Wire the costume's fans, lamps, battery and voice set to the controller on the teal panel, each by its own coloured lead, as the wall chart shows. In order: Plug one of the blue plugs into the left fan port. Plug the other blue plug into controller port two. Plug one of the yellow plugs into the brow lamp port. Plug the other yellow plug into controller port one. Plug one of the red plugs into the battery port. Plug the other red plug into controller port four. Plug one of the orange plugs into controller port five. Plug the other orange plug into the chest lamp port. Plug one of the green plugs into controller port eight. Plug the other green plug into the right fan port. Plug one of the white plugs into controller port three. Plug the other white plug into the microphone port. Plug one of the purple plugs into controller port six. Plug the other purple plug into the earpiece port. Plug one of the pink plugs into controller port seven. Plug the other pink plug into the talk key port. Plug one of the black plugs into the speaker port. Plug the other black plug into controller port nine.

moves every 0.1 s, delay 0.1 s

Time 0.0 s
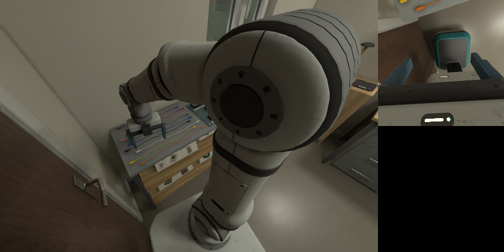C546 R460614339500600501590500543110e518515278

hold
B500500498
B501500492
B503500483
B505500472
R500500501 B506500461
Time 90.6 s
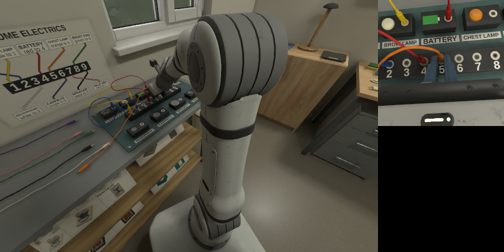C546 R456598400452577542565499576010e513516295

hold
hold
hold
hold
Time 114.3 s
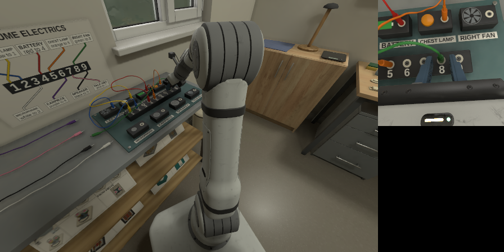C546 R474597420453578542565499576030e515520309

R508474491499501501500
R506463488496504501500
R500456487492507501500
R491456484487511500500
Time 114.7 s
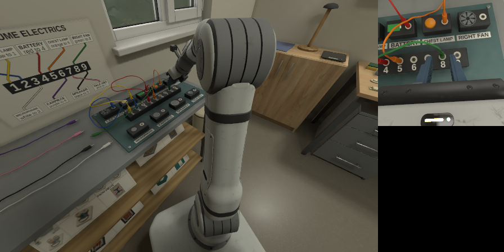C546 R476585416453579541568503573030e516518302

R483461480483514501500
R477470476482515501500
R473479473482516501500
R470487470481516502500
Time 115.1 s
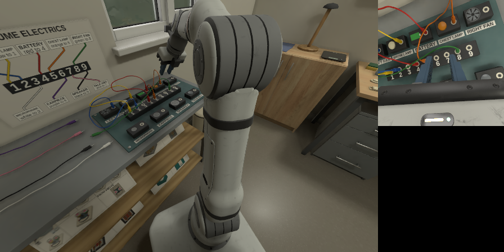C546 R469570407460586530581519555030e514517299

R468494468481516502500
R467498467481516502500
R467499467481516502500
R468499468481516502500
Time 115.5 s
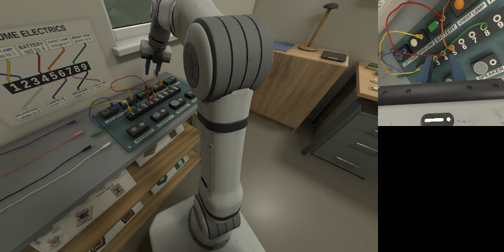C546 R455567394463592515591532527030e511518299

R467499468481516502500
R467499467481516502500
R468499467481516502500
R468499468481516502500
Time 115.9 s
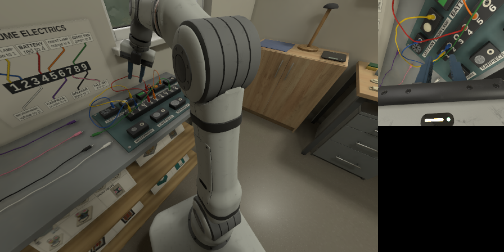C546 R442567380462593499593537495030e507518299

R467499469481516502500
R467499469481516502500
R468500468481516502500
R469504469481516502500
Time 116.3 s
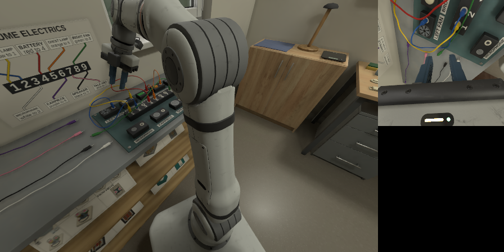C546 R428567367458589483587534464030e504519300

R470510471481516502500
R473518475482516502500
R477526478482516502500
R482533482481516502500
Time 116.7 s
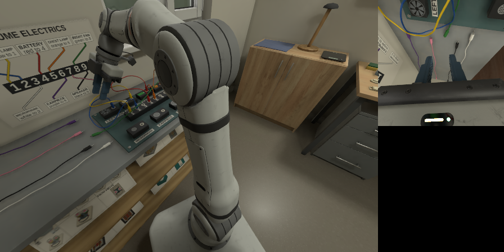C546 R415572355450582471574522437030e502519299

R486539487481516501500
R490543491484515501500
R493545494487512501500
R496539497491508501500
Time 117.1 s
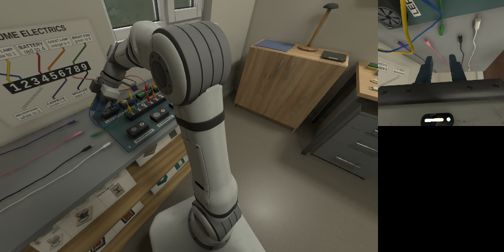C546 R410589350442573463557505418030e499520302

R498528499495504501500
R500515499
R501506500500501500500
hold
